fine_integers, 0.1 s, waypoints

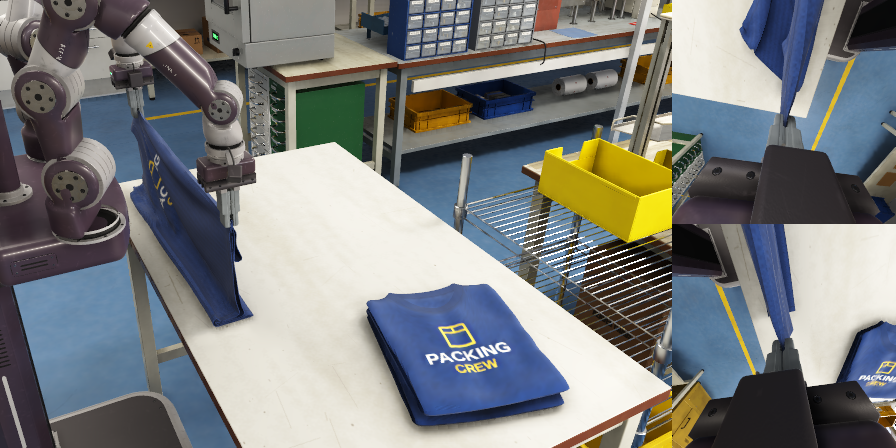R 292 -304 1034, 0 1 -100, 100 1 0, 5. L 277 323 1036, 1 0 -100, -100 -2 -1, 4. Base. Camera -55 -1338 1637, 42 76 -49, 88 -48 2
29233,-30382,103394,-22061,-22230,-54,495,27666,32265,103622,-22361,21968,-220,441,0,0,0

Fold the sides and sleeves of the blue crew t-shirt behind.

28622,-30365,103733,-22121,-22240,13,670,27013,32233,103963,-22291,22004,34,0,-36,2,0
